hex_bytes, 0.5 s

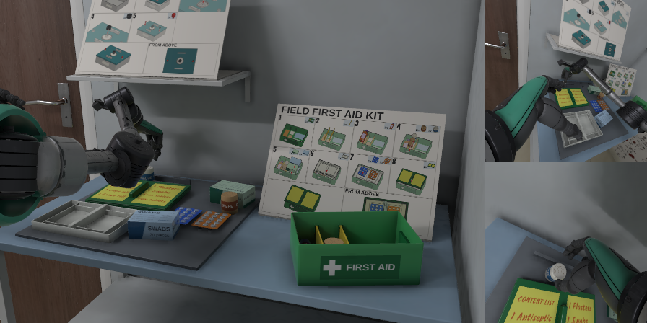R -296 421 1408, -1 100 1, 50 0 86, 56, tips 15 12 124, 24 82 125, 6 82 126, -10 40 66, -21 39 59. L -569 218 1143, 80 55 -24, -33 7 -94, 96, tips 15 12 123, 21 -106 124, 4 -106 125, -13 -107 122, -28 -104 102. Base. Camera 507, 0 29 96, 100 1 0

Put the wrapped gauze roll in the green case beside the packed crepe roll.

7AC7DC8D17FC7E57FE6BD800800800800800800800800800800800800800800800800800800800800800000800800800800800800800800800800800800800800800800800800
